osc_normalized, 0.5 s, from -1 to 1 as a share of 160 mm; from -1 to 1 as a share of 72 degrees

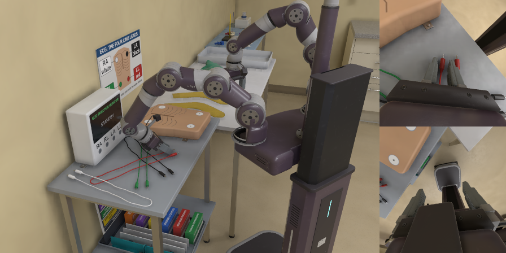R 348 34 198, 0 0 -100, 0 -100 0, 94. L 361 373 18, -6 -71 -71, -100 8 -1, 26. Base. Camera -763 977 805, 74 -48 -47, -54 -84 -1

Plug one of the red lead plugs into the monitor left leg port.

[0.000, 0.000, 0.000, 0.000, 0.000, 0.000, -1.00, 0.002, 0.008, 0.013, 0.003, -0.001, -0.005, 0.91, 0.000, 0.000, 0.000]
